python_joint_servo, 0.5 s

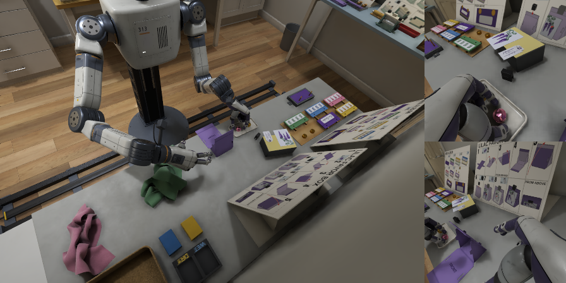R joints 52 29 -35 77 92 -69 13, 624 -83 111, -35 68 -65, 89 46 1, 96, tips 15 -12 123, 23 103 125, 7 106 125, -10 40 66, -21 39 60. L joints 22 0 -16 112 -27 -103 75, 575 190 23, 35 -18 -92, -44 -90 1, 21, tips 15 -22 125, 16 -71 126, 6 -43 74, -10 -40 66, -21 -39 60. Torso joints 584. Base. Camera 964 -326 802, -41 38 -83, 55 83 11
right.servo_j([0.906, 0.512, -0.616, 1.343, 1.607, -1.200, 0.229])
right.gripper.move(0.096)
right.move_thumb(0.015, -0.012, 0.123)
right.move_index(0.023, 0.103, 0.125)
right.move_middle(0.007, 0.106, 0.125)
right.move_ring(-0.010, 0.040, 0.066)
right.move_little(-0.021, 0.039, 0.060)
left.servo_j([0.382, 0.000, -0.276, 1.950, -0.473, -1.801, 1.300])
left.gripper.move(0.021)
left.move_thumb(0.015, -0.022, 0.125)
left.move_index(0.016, -0.071, 0.126)
left.move_middle(0.006, -0.043, 0.074)
left.move_ring(-0.010, -0.040, 0.066)
left.move_little(-0.021, -0.039, 0.060)
torso.move(0.584)
base.move(0.000, 0.000, 0.000)

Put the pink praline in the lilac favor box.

right.servo_j([0.907, 0.511, -0.617, 1.340, 1.606, -1.201, 0.229])
right.move_thumb(0.015, -0.012, 0.124)
right.move_index(0.023, 0.105, 0.125)
right.move_ring(-0.010, 0.040, 0.065)
right.move_little(-0.021, 0.040, 0.060)
left.servo_j([0.368, 0.001, -0.275, 1.941, -0.473, -1.780, 1.310])
left.move_thumb(0.015, -0.021, 0.125)
left.move_index(0.015, -0.072, 0.125)
